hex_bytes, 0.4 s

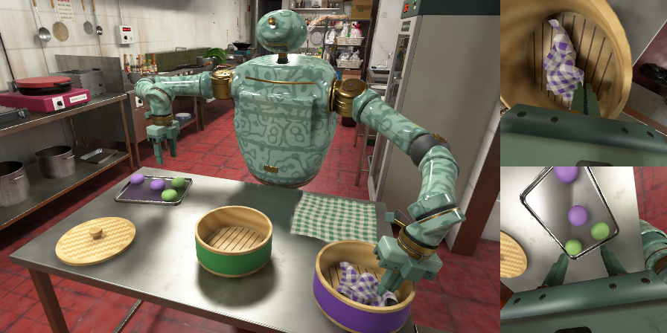R -286 408 961, 0 100 0, 45 0 89, 60. L 300 508 473, -23 97 4, 97 24 -9, 3. Base. Camera 554, 1 42 91, 100 -1 0

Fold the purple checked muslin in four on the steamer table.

80080080080080080073D7F97F2788800800800F57800800800
